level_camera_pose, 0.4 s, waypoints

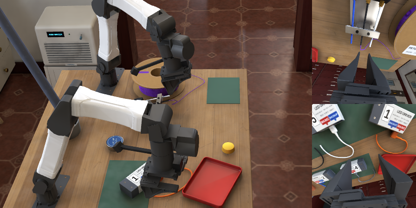R -105 1070 986, 1 100 1, 27 -1 96, 75. L -44 1075 1422, 24 97 -3, 13 0 99, 23. Camera 1185, -5 62 78, 100 9 0
R474767497501600501527499596075 L489769605524597497513500599023

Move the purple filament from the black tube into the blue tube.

R474767496 L487769603
